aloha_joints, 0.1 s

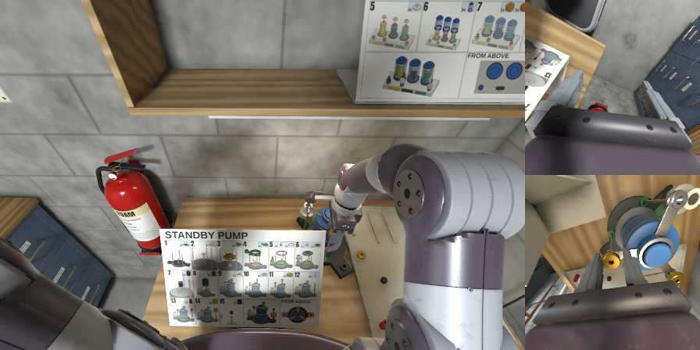R joints 2 4 27 107 1 41 92, 393 -199 184, 1 1 -100, 100 -8 1, 35. L joints 69 -11 25 134 0 32 -52, 136 387 178, 0 -1 -100, -30 95 -1, 94. Torso joints 768. Base. Camera 23 2 769, 72 1 -69, 1 -100 0
[1.208, -0.197, 0.442, 2.342, 0.004, 0.562, -0.909, 1.00, 0.036, 0.075, 0.480, 1.861, 0.009, 0.716, 1.607, 0.38, 0.768, 0.000, 0.000, 0.000]

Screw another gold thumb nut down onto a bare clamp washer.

[1.208, -0.197, 0.442, 2.342, 0.004, 0.562, -0.909, 1.00, 0.035, 0.070, 0.482, 1.863, 0.005, 0.710, 1.149, 0.38, 0.768, 0.000, 0.000, 0.000]
